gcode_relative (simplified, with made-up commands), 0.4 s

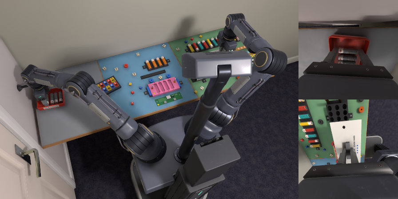R 372 -381 198, 0 0 -100, -100 0 0, 13. L 511 582 25, 0 1 -100, 100 -10 0, 70. Base. Camera -326 335 1202, 47 -21 -86, -35 -94 4

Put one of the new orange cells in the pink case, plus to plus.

T1 G91 G1 X0.0 Y0.0 Z0.0 A0.0 B0.0 C0.0 S0.4
T2 G91 G1 X0.2 Y-0.1 Z9.8
